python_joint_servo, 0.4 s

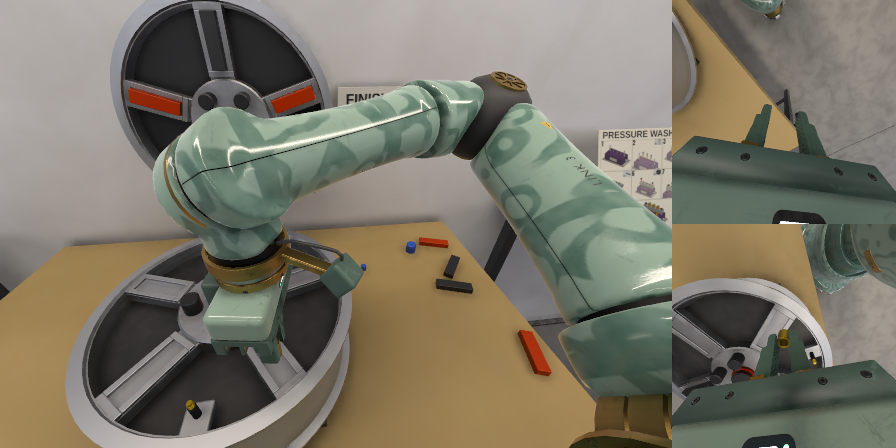R joints 125 28 -92 123 144 -105 71, 370 -73 246, 0 -1 -100, -84 55 0, 16. L joints 149 85 -115 117 156 -137 102, 385 423 269, -1 0 -100, -28 96 0, 35. Torso joints 237. Base. Head -32 34. Camera 186 -46 529, 71 -44 -56, -52 -85 0
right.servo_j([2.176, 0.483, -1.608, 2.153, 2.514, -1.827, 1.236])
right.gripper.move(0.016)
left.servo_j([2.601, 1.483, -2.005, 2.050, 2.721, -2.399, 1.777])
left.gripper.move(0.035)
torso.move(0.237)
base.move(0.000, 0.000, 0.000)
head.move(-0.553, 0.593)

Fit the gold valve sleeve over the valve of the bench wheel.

right.servo_j([2.136, 0.203, -1.602, 1.911, 2.466, -1.801, 1.264])
right.gripper.move(0.000)
left.servo_j([2.607, 1.484, -2.003, 2.050, 2.731, -2.407, 1.784])
torso.move(0.235)
